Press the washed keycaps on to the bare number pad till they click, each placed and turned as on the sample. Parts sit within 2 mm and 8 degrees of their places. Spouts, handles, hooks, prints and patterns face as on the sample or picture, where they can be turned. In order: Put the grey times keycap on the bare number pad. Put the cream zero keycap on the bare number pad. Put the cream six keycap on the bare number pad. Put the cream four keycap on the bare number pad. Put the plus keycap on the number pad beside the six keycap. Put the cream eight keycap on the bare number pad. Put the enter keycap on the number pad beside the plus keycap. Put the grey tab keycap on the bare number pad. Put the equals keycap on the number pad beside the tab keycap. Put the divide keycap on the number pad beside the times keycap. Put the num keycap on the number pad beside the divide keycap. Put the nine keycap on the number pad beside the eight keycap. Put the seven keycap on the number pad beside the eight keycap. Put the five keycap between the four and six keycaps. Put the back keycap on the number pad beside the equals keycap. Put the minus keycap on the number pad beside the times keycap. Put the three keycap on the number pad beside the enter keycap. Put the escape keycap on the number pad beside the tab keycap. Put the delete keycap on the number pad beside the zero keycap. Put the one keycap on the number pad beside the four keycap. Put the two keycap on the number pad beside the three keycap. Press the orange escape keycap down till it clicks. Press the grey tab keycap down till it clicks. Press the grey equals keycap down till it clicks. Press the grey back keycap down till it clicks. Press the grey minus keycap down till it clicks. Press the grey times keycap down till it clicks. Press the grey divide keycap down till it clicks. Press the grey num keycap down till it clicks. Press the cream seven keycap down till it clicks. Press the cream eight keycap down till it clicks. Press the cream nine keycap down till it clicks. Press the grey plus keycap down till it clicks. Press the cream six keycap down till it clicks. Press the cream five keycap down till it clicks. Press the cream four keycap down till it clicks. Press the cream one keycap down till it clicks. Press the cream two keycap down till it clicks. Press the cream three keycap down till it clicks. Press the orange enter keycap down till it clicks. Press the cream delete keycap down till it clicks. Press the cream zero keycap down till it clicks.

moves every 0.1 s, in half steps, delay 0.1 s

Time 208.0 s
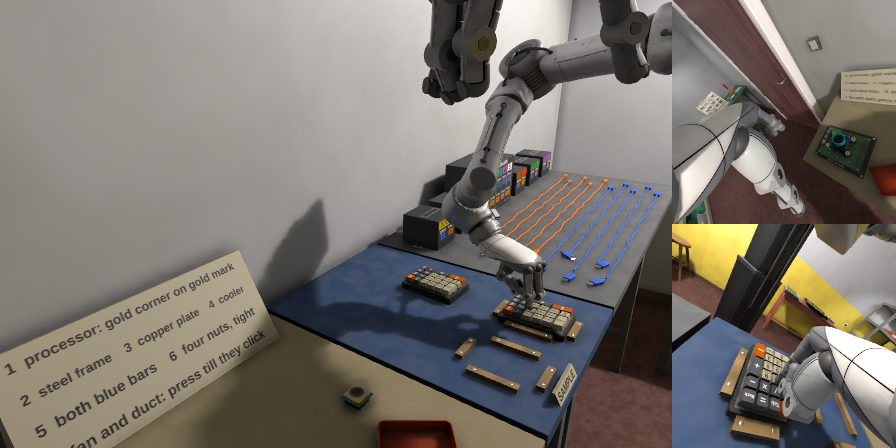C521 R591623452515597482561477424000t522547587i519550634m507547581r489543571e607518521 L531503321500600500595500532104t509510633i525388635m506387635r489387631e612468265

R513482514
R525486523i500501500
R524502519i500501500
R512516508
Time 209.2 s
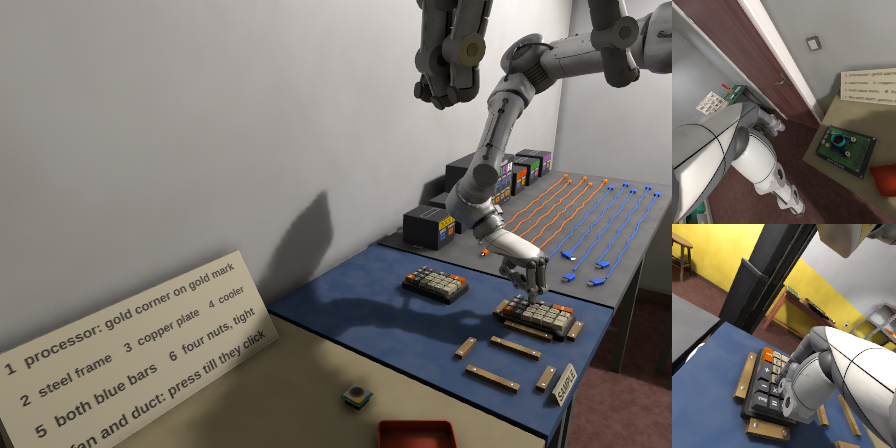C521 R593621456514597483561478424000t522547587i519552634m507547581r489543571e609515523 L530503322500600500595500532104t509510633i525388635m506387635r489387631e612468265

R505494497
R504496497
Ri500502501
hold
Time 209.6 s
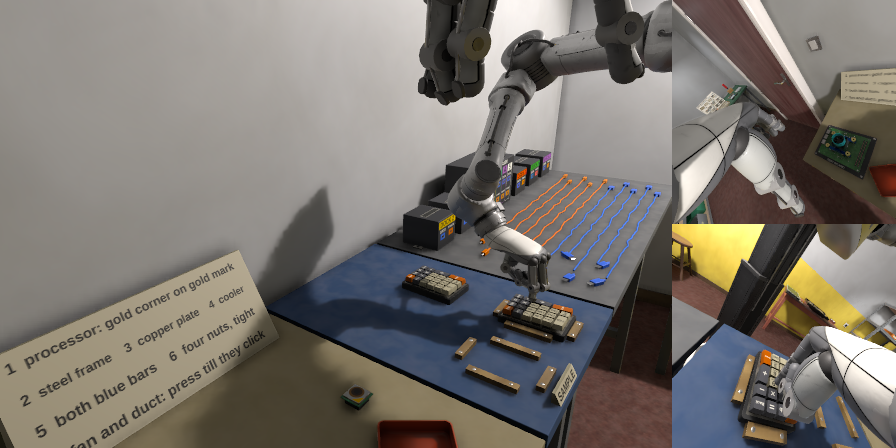C521 R594620455514598483561478424000t522547587i519549634m507547581r489543571e610513523 L531503322500600500595500532104t509510633i525388635m506387635r489387631e612468265

R500500500
R500500500
hold
hold
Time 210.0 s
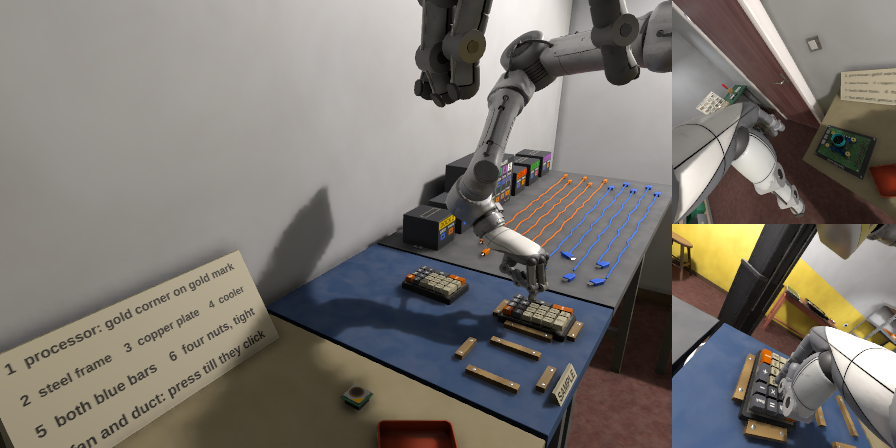C521 R594621456514597482561478424000t522547587i519551634m507547581r489543571e610513523 L530503322500600500595500532104t509510633i525388635m506387635r489387631e612468265

hold
hold
R520498506
R535500513
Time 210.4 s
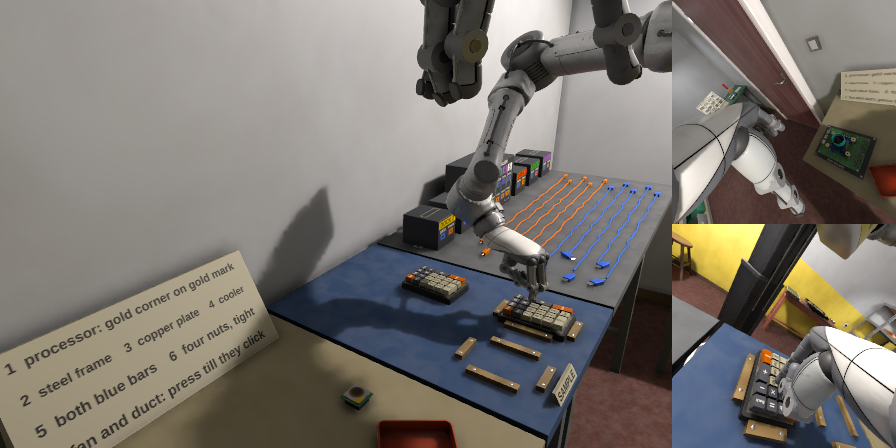C521 R594621456514597482561478424000t522547587i519551634m507547581r489543571e610513523 L530503322500600500595500532104t509510633i525388635m506387635r489387631e612468265

R531510512
R513520503
R502528500500500498500
R498530498i499501500
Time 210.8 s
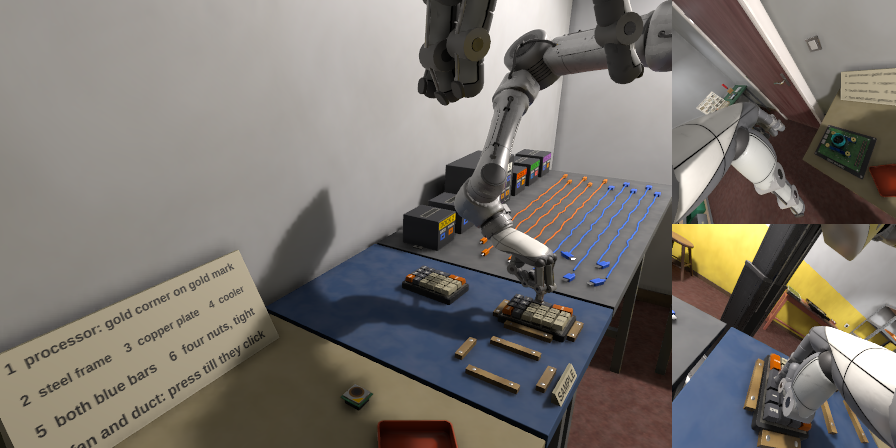C521 R598623458514597482561477424000t522547587i519551634m507547581r489543571e612513524 L531502322500600500595500532104t509510633i525388635m506387635r489387631e612468265

R496532501
R498528500
R498508500i500501500
R500488498e496484501
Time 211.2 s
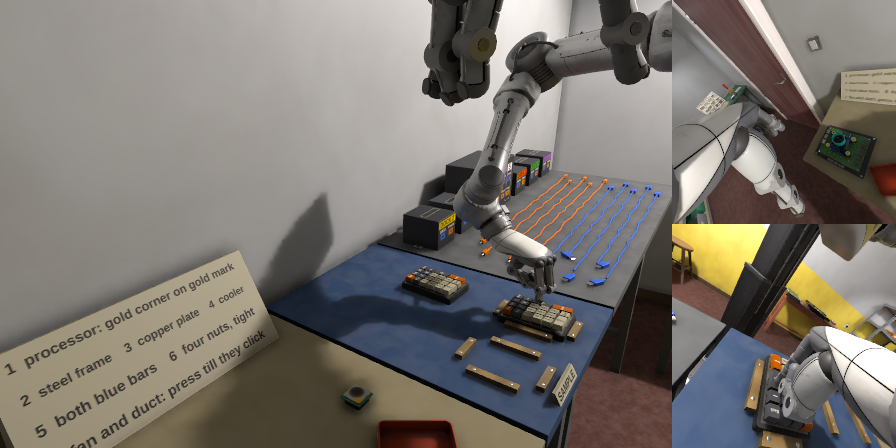C521 R598623457516597482560476424000t522547587i519549633m507547581r489543571e611515524 L531503321500600500595500532104t509510633i525388635m506387635r489387631e612468265

R498484480i500501501e491490498
R496488462i500501500e486506493
R499502467i499502501
R501514485i499502501
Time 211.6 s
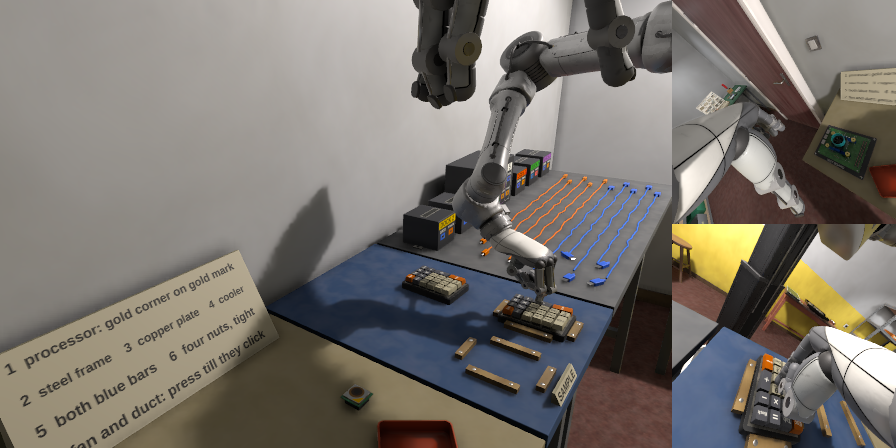C521 R597621453515597482561477424000t522547587i519549634m507547581r489543571e610514524 L530503322500600500595500532104t509510633i525388635m506387635r489387631e612468265

R500526498i500501501
R498532500
R496532503i499503501
R498528502i499504501
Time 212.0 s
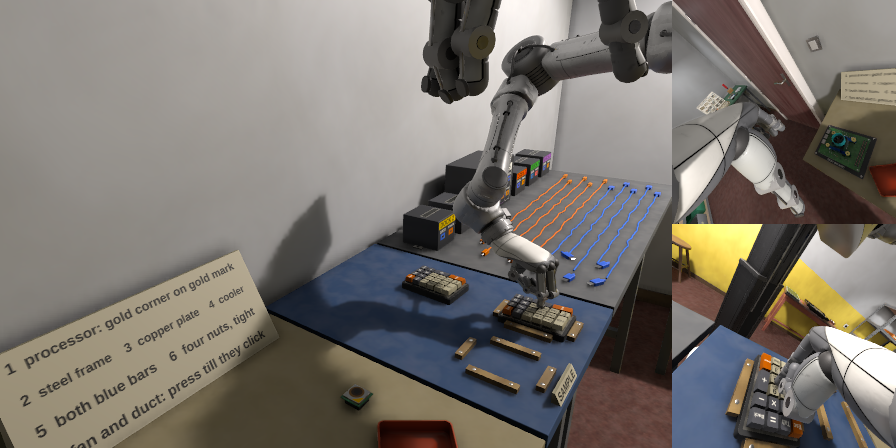C521 R597623452515597482560476424000t522547587i519549633m507547581r489543571e609516523 L531502321500600500595500532104t509510633i525388635m506387635r489387631e612468265

R500508502
R500488500i499505502
R491486488i499505502
R485488475i500500501
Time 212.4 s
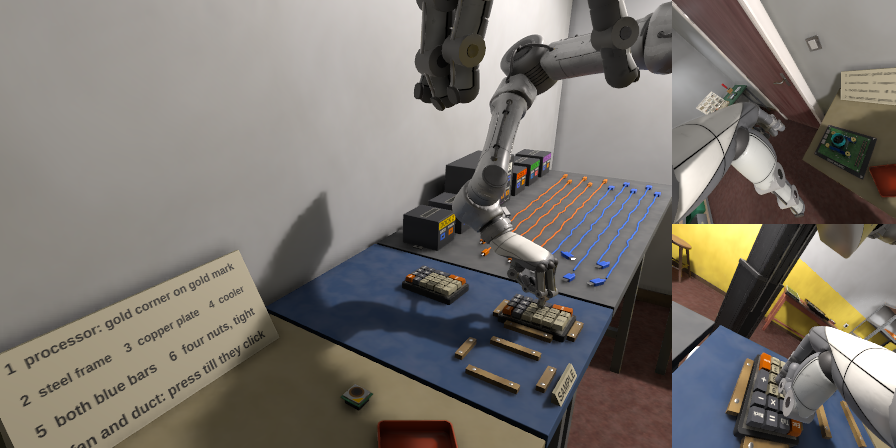C521 R596622452515597482560477424000t522547587i518553635m507547581r489543571e609516523 L530503322500600500595500532104t509510633i525388635m506387635r489387631e612468265

R489504476
R498516488i500498499
R498526498i500497499
R496532503i500499500
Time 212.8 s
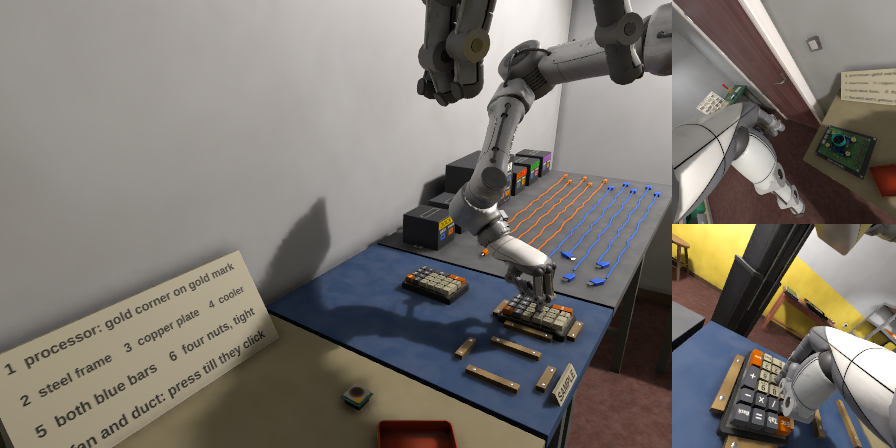C521 R594622448515597482560477424000t522547587i519552634m507547581r489543571e608518522 L531503321500600500595500532104t509510633i525388635m506387635r489387631e612468265

R496532503i500499500
R496528503i500499500
R498510502
R498488500i500502501
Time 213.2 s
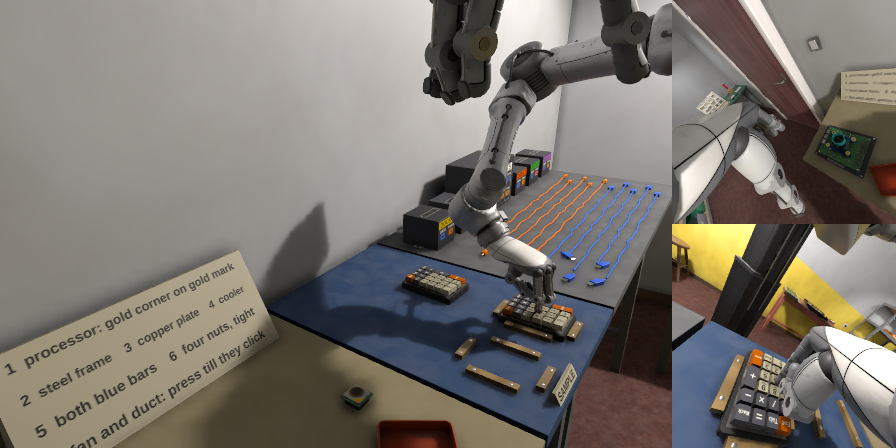C521 R594623448516597482560476424000t522547587i519550634m507547581r489543571e608519521 L531503321500600500595500532104t509510633i525388635m506387635r489387631e612468265

R491484488
R485488475e481502490
R489504478
R496516489
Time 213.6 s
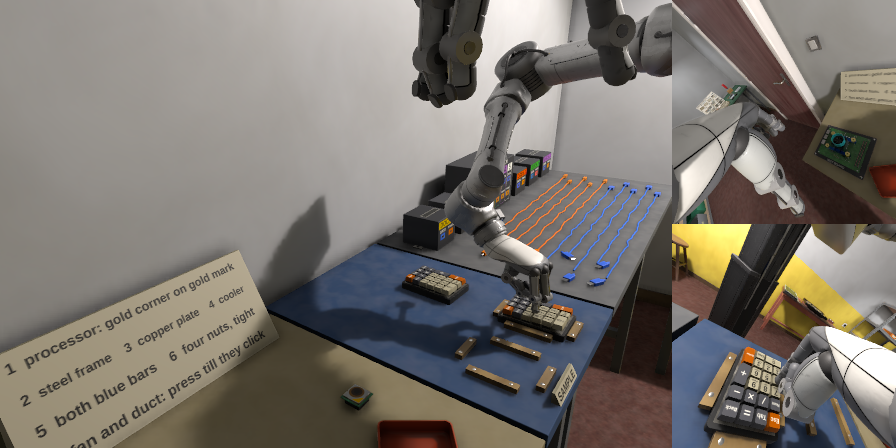C521 R591621446515597482561477424000t522547587i519551634m507547581r489543571e606518521 L530503322500600500595500532104t509510633i525388635m506387635r489387631e612468265

R500526498
R498530500
R498532502i499502501
R498528502
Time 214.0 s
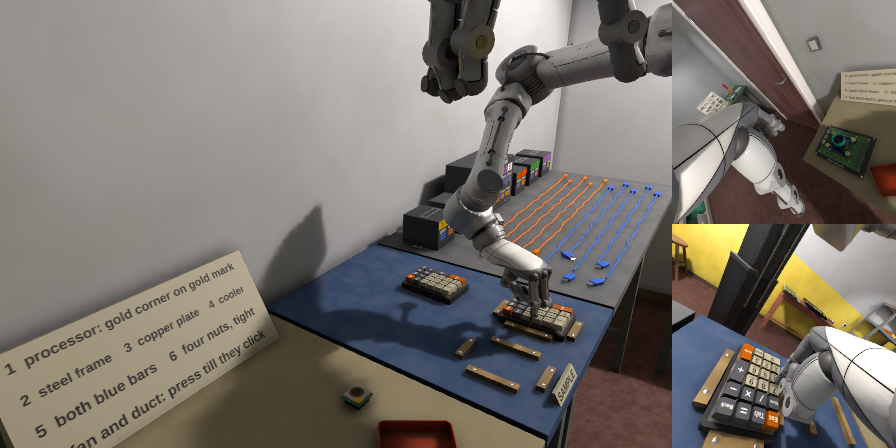C521 R591623445515597482560477424000t522547587i519550634m507547581r489543571e605521520 L531502322500600500595500532104t509510633i525388635m506387635r489387631e612468265

R500508502i499503501
R506488499
R518484488i499503501
R530488479i500501500
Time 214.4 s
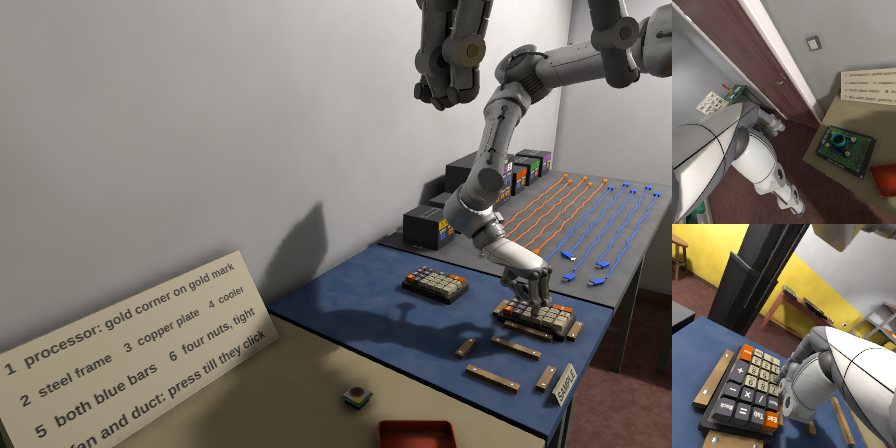C521 R591622445515597482560477424000t522547587i518552635m507547581r489543571e606520520 L530503322500600500595500532104t509510633i525388635m506387635r489387631e612468265

R527504482i500499500
R512516491
R502526498
R496532501i500499500
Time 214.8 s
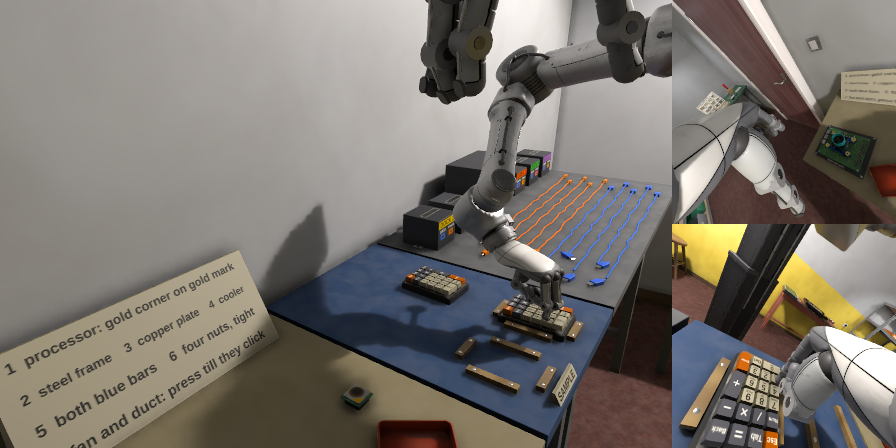C521 R595622442515597482561477424000t522547587i519551634m507547581r489543571e606521520 L531502322500600500595500532104t509510633i525388635m506387635r489387631e612468265

R495532503
R496528503i500501500
R500508502i500502501
R502488502i500501500
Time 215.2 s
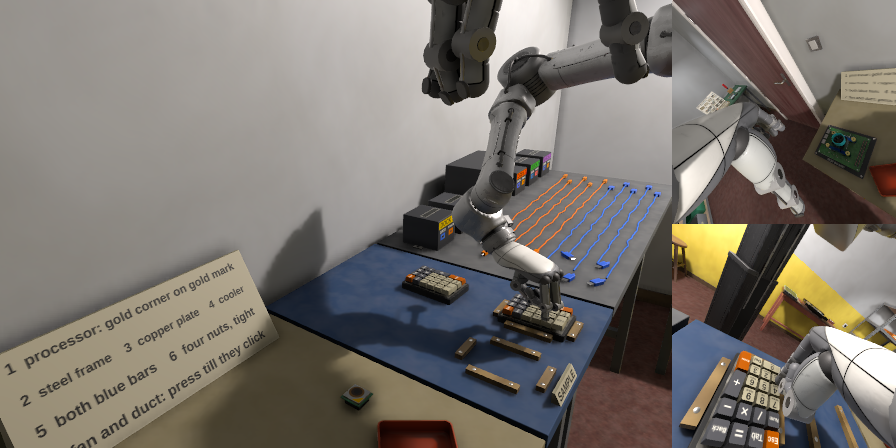C521 R595623442515597482560476424000t522547587i519551634m507547581r489543571e606522520 L531503321500600500595500532104t509510633i525388635m506387635r489387631e612468265

R502484500
R504486499
hold
Ri500502501
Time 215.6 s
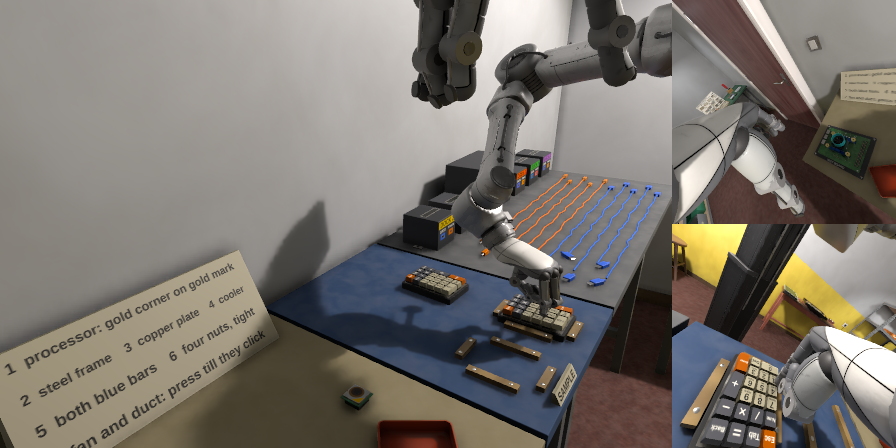C521 R595621442515597482560477424000t522547587i519549634m507547581r489543571e607520521 L530503322500600500595500532104t509510633i525388635m506387635r489387631e612468265

hold
hold
R511500514
R522502526500500502500i499501500
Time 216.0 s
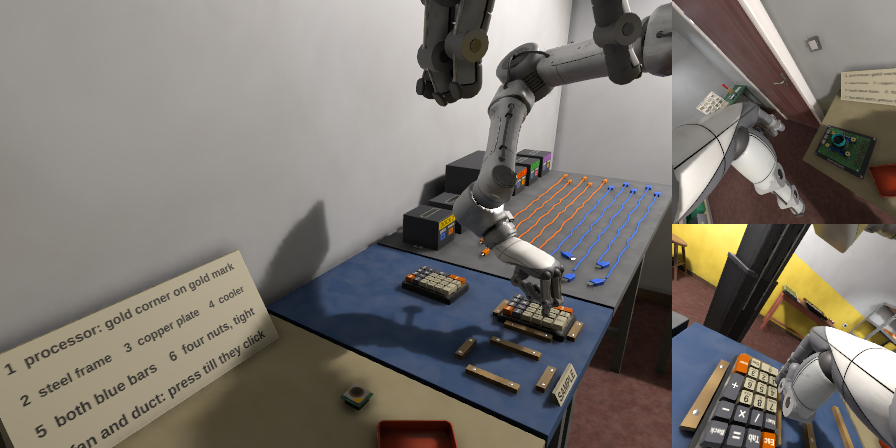C521 R595621442514597482561477424000t522547587i519551634m507547581r489543571e607519521 L530503322500600500595500532104t509510633i525388635m506387635r489387631e612468265

R521510522
R510518508
R502526500e492524491
R496530499i500502501e490524490
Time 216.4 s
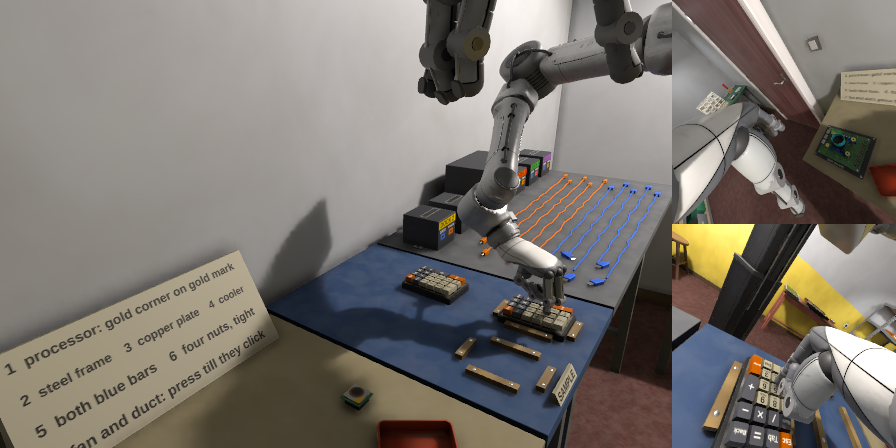C521 R598623446514597482561477424000t522547587i519549633m507547581r489543571e609519522 L531502322500600500595500532104t509510633i525388635m506387635r489387631e612468265

R496532501i499504501
R496528501
R500508500i499503501
R503488504
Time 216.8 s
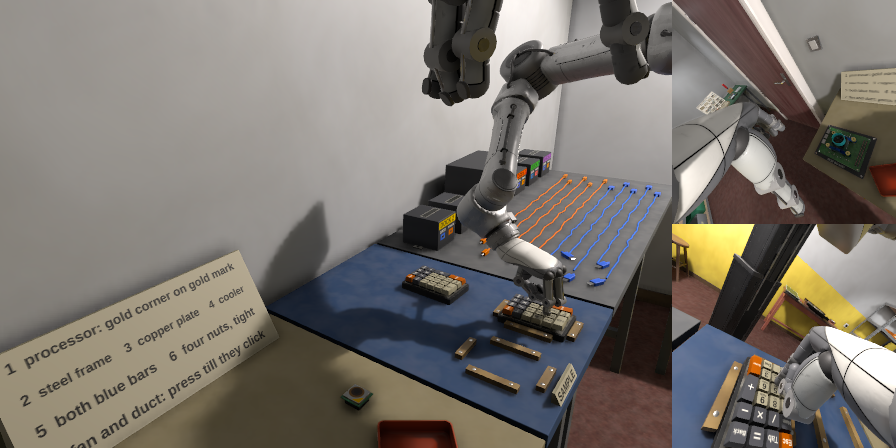C521 R598623446515597483561477424000t522547587i519548633m507547581r489543571e608519521 L531503321500600500595500532104t509510633i525388635m506387635r489387631e612468265

R513484514i499504502
R525488523i499503501
R524504517
R511518506
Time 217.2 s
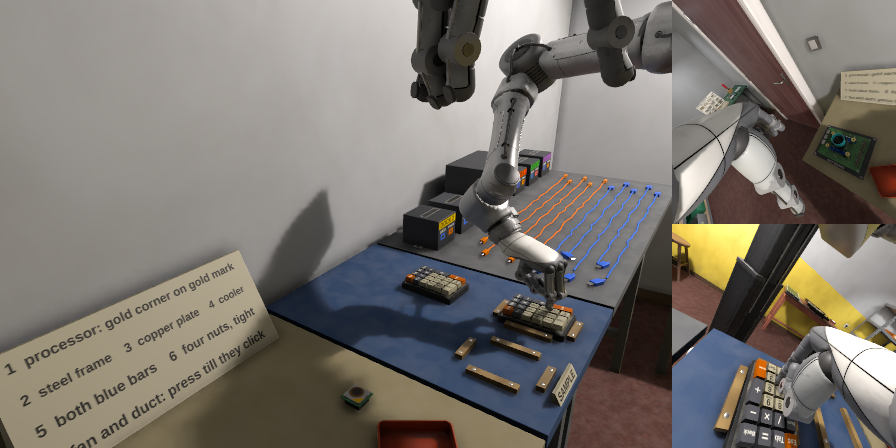C521 R600621449514597482561478424000t522547587i518552635m507547581r489543571e610515523 L530503322500600500595500532104t509510633i525388635m506387635r489387631e612468265

R500526500i500499500
R496532501
R496532501
R496528503i500502501
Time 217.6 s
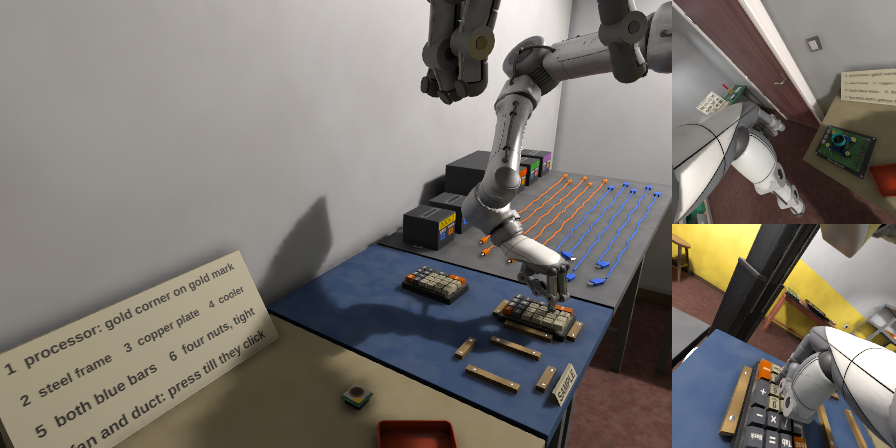C521 R601623449515597482561477424000t522547587i519551634m507547581r489543571e610517523 L531502321500600500595500532104t509510633i525388635m506387635r489387631e612468265

R498508502i500501500
R505490503i500502501
R522486508i500499500
R537490513
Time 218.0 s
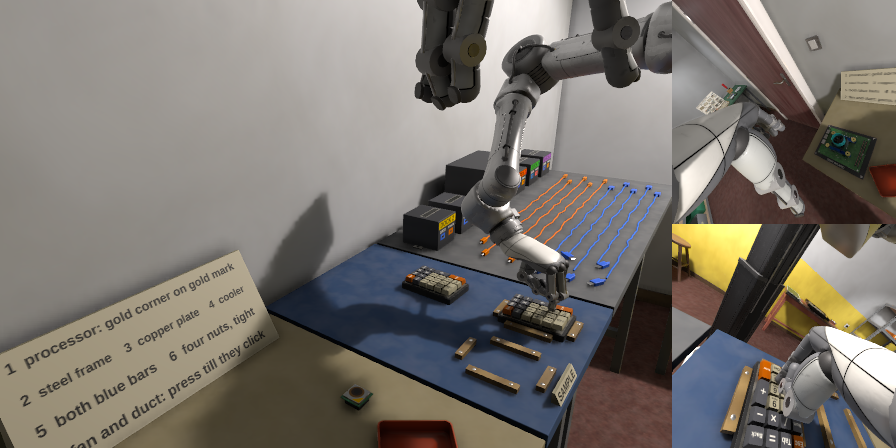C521 R601622450514597482561477424000t522547587i519554635m507547581r489543571e610516523 L530503322500600500595500532104t509510633i525388635m506387635r489387631e612468265

R533504510
R515516503
R500526500
R494532501
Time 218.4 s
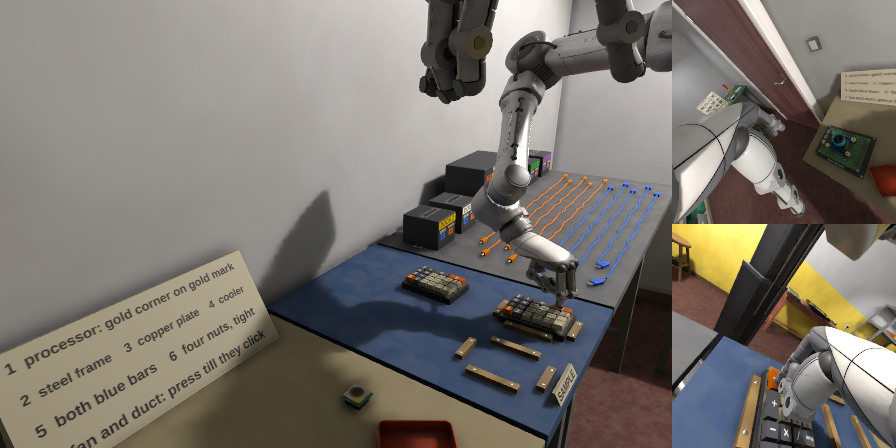C521 R606623451514597482561477424000t522547587i519550634m507547581r489543571e612514525 L531502322500600500595500532104t509510633i525388635m506387635r489387631e612468265

R494532501
R496528501
R498508502
R500490498i499503501
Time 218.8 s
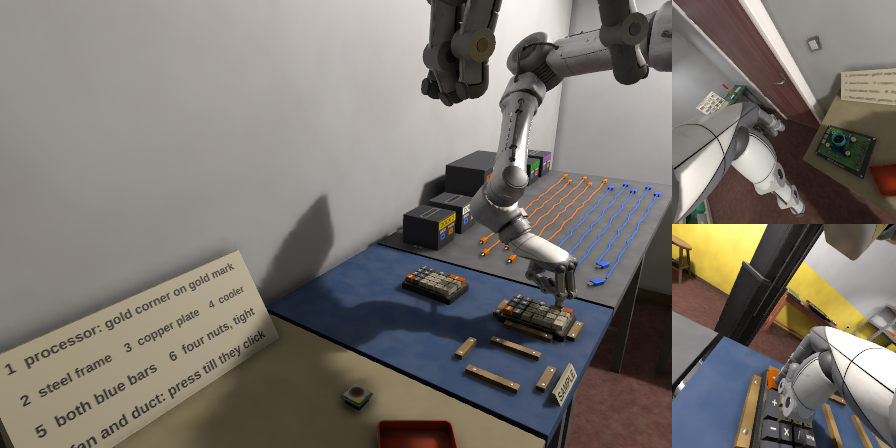C521 R606623451515597482561477424000t522547587i519550634m507547581r489543571e612515524 L531503321500600500595500532104t509510633i525388635m506387635r489387631e612468265

R498486480i499503501e489494496
R496488462i500501500
R497502468
R501516485i500499500
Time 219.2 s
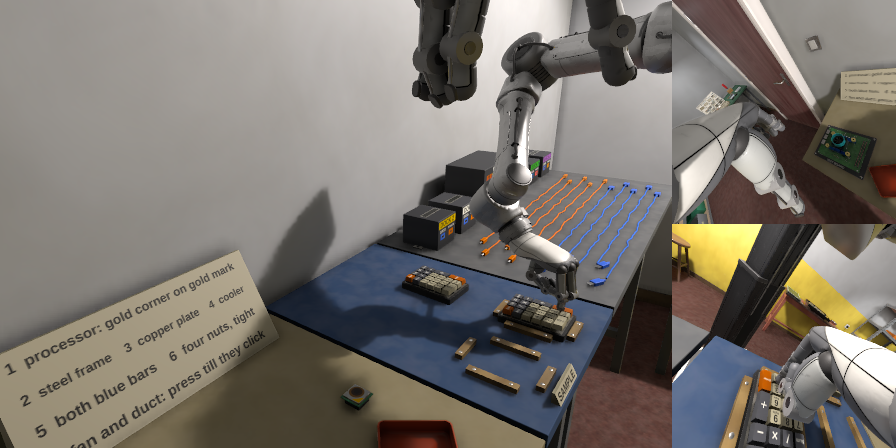C521 R604621447514597482561477424000t522547587i519552635m507547581r489543571e611514524 L530503322500600500595500532104t509510633i525388635m506387635r489387631e612468265

R500528498i500499500
R498532502i499502501
R496534503i500502501
R496530503i499504501
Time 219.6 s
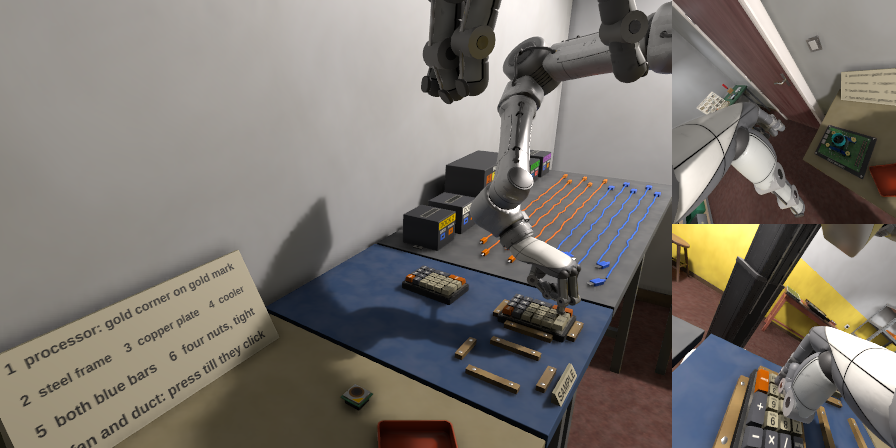C521 R604623446515597482561477424000t522547587i519549634m507547581r489543571e610517523 L531502321500600500595500532104t509510633i525388635m506387635r489387631e612468265

R500510502
R500490500
R486486480i500501501
R474490463
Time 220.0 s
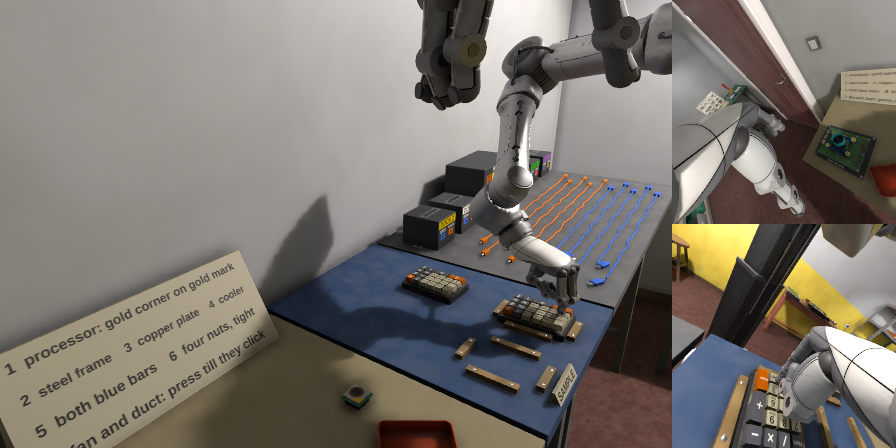C521 R603622446514597483561478424000t522547587i518552634m507547581r489543571e610516523 L530503322500600500595500532104t509510633i525388635m506387635r489387631e612468265

R479504468i500499500
R493516485
R499526496
R498532500
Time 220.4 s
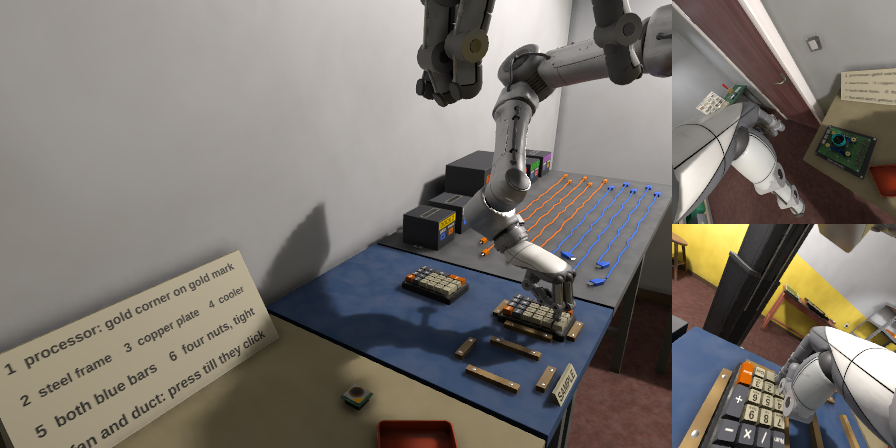C521 R600623441514597482561477424000t522547587i519550634m507547581r489543571e608520521 L531503321500600500595500532104t509510633i525388635m506387635r489387631e612468265

R496534503
R496530503i499503501
R498510502
R502490502i499504501e496486501
